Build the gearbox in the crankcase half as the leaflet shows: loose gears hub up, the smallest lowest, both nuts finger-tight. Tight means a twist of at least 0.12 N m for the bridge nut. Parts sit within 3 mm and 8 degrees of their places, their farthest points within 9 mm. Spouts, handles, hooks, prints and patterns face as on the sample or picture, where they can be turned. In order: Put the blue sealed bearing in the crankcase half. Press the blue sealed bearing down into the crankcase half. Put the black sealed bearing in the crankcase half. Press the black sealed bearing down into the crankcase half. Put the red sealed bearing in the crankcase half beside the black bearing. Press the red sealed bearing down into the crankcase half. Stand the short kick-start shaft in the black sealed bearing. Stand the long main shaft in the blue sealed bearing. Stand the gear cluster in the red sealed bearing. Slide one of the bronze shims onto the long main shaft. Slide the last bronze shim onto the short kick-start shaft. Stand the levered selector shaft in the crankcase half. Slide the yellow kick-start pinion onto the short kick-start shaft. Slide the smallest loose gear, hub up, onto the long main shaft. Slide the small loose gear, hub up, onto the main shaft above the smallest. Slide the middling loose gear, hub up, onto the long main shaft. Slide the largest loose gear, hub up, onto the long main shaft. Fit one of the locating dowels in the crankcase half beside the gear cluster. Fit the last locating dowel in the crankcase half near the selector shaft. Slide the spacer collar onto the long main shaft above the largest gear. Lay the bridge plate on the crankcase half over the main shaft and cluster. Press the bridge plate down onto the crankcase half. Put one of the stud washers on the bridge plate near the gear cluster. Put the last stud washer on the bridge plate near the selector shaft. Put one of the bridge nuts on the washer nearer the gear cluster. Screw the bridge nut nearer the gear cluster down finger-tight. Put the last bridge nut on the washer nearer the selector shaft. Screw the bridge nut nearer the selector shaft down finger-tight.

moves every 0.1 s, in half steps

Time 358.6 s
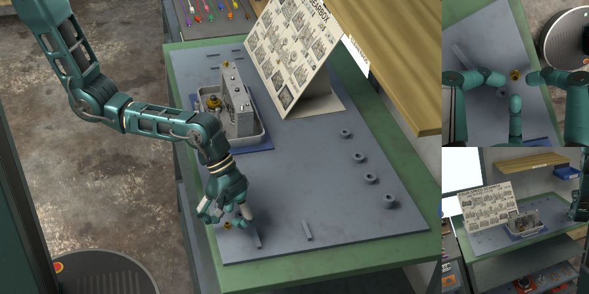C542 R504759481500600500425500566033t500476636i522513636m479512636e430698518

hold
R501512502t500504500i498499500m502499500
R504526502t500506500i496498500m504498500
R503526500
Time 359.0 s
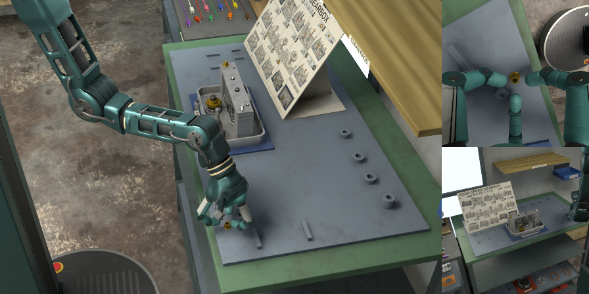C542 R504761481500600500425500566030t500477636i521512636m480512636e430698518

R500520500t500504500i496498500m504498500
R498514501t500503500i496498500m504498500
R498508501t500503500i496498500m504498500
Rt500503500i496498500m504498500
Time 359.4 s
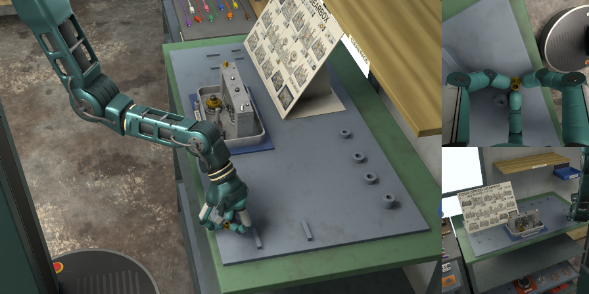C542 R504765481500600500425500566018t500483636i516509636m485509636e431698518

Rt500504500i496497500m504498500
Rt500504500i496497500m504498500
Rt500504500i496497500m504498500
Rt500501499i498499498m502499498
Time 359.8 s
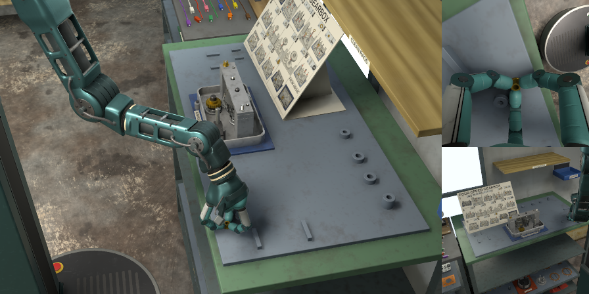C542 R504765481500600500425500566012t500486637i513507637m488507637e431698518

Rt500503497i494496495m506496495
Rt500506494i490494491m510494491
Rt500507494i489494491m510494492
R502496499i490494492
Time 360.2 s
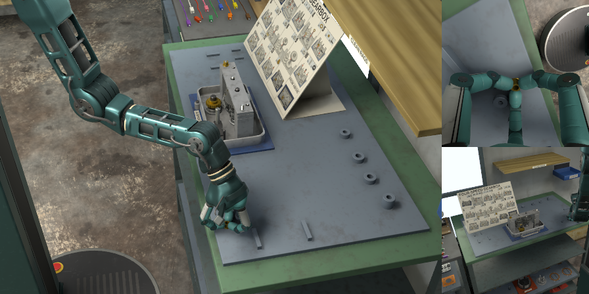C542 R504765481500600500425500566010t500487635i512507636m489506635e431698518

R501480502t500506496
R501458502
R500438507500498500500
R502422513500496500500
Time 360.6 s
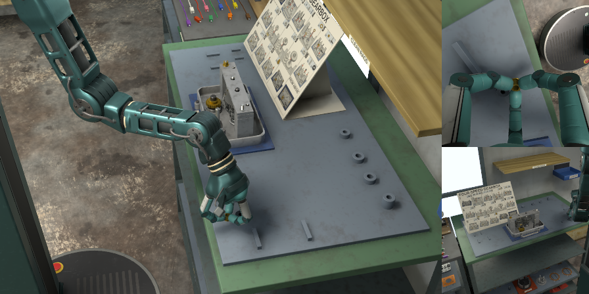C542 R504757482500600500424500565010t500487635i512507636m489506635e430699519

R503412525500494500500
R506410540501490502500
R509418560501484502500
R511430573501480502500
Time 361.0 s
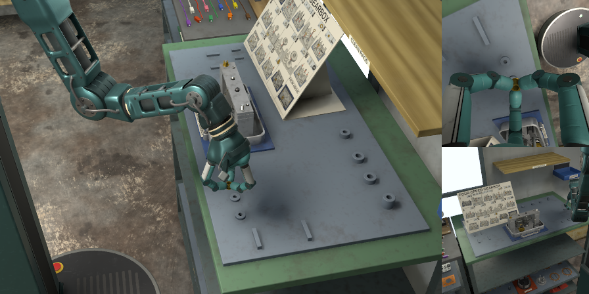C542 R506738490500600500419500559010t500487635i512507636m489506635e431698521

R513448587501478502500
R515462595500476500500
R515476600500474500500
R514488601501472502500
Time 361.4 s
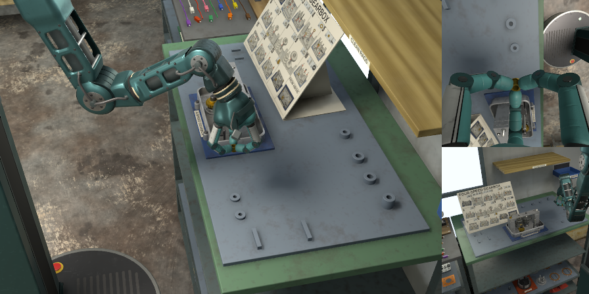C542 R508729508500600499411501546010t500487635i512507636m489506635e433698526

R515494603501472502500
R516498604503472500500
R516500604502472499500
R515502600502472499500
